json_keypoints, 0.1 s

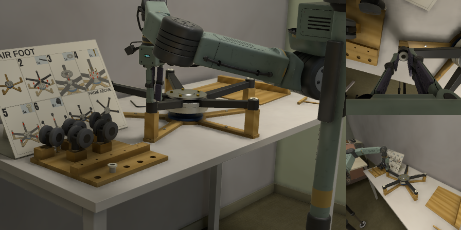R 680 78 139, 0 0 -100, 33 -94 0, 22. Base. Camera -387 1250 513, 62 -74 -26, -76 -65 3
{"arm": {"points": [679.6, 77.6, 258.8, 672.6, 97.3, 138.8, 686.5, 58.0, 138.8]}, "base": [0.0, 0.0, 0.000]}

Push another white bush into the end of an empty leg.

{"arm": {"points": [679.7, 77.6, 258.7, 670.0, 104.3, 138.7, 688.8, 50.8, 138.8]}, "base": [0.1, -0.1, 0.000]}
